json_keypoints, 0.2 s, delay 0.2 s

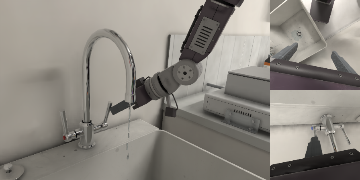R 601 -475 423, 73 -33 -59, 41 91 0, 0. L 405 -27 739, 0 0 -100, 0 100 0, 110. Camera 526 157 680, 3 -96 -29, -100 -4 5
{"right": {"points": [513.2, -435.3, 494.2, 597.2, -484.4, 423.3, 605.5, -466.2, 423.3]}, "left": {"points": [405.6, -26.6, 858.6, 405.4, 38.4, 738.6, 405.4, -91.6, 738.6]}}

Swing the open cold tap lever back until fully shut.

{"right": {"points": [521.8, -440.6, 496.7, 604.6, -490.8, 425.1, 613.2, -472.4, 425.1]}, "left": {"points": [406.4, -26.7, 858.3, 406.3, 38.2, 738.3, 406.3, -91.8, 738.4]}}
